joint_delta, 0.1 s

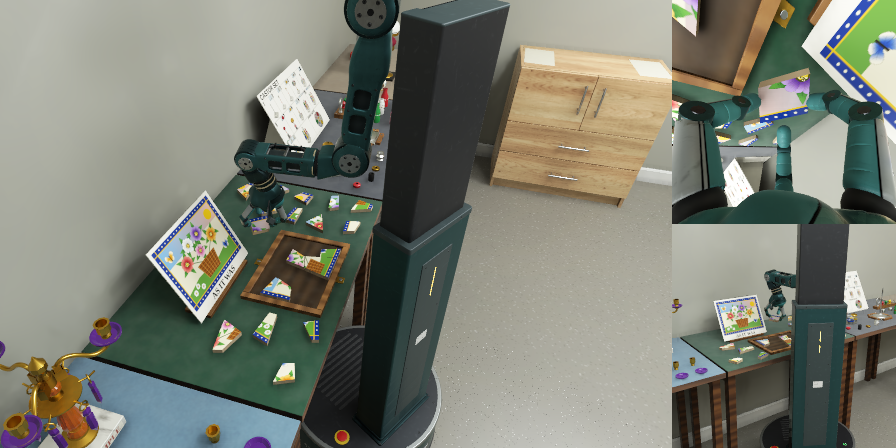R joints -37 -1 92 -8 -112 9, 344 142 109, 39 1 -92, 79 51 34, 49, tips 0 -39 149, 33 19 149, -19 11 145. Torso joints 834. Base. Camera -591 751 952, 56 -55 -62, -69 -72 2

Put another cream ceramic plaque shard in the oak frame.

R455485453422520352485t500512496i486492495m501500499 B500500500
